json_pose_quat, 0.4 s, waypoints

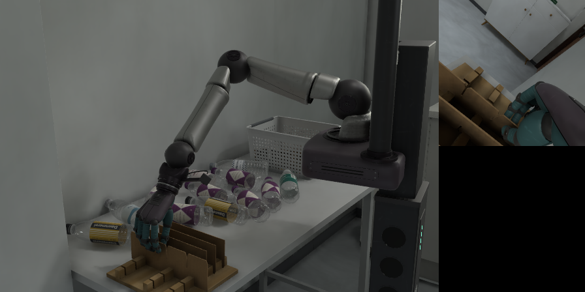R 408 455 834, 0 2 -100, 7 100 3, 9, tips 15 35 125, 21 60 125, 4 60 125, -13 59 122, -28 62 109. Base. Camera -303 1418 1453, 46 -84 -29, -88 -48 -2
{"arm": {"position": [0.408, 0.455, 0.834], "rotation": [0.000, 0.037, 0.999, 0.013], "gripper": 0.009, "thumb": [0.015, 0.035, 0.125], "index": [0.021, 0.060, 0.125], "middle": [0.004, 0.060, 0.125], "ring": [-0.013, 0.059, 0.122], "little": [-0.028, 0.062, 0.109]}, "base": [0.000, 0.000, 0.000]}

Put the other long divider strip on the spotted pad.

{"arm": {"gripper": 0.000, "thumb": [0.015, 0.043, 0.125], "index": [0.021, 0.052, 0.125], "middle": [0.004, 0.053, 0.125], "ring": [-0.013, 0.052, 0.122], "little": [-0.028, 0.055, 0.109]}}
